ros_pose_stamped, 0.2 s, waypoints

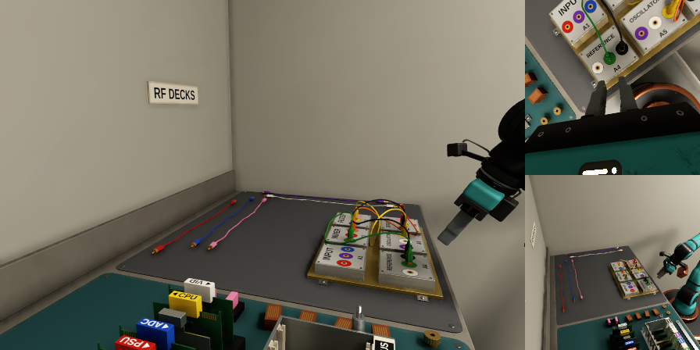R 408 73 112, 44 -20 -87, -40 -91 1, 21. Base. Camera 520 740 342, 35 -92 -19, -93 -35 -1
pose: {position: {x: 0.4084, y: 0.0735, z: 0.1121}, orientation: {x: 0.947, y: -0.199, z: 0.246, w: 0.056}}
gripper: {position: 0.0214}
base: {forward: 0.0000, left: 0.0000, turn_left: 0.000}

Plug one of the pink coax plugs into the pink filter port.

pose: {position: {x: 0.4302, y: 0.0747, z: 0.1699}, orientation: {x: 0.962, y: -0.219, z: 0.160, w: 0.041}}
gripper: {position: 0.0324}
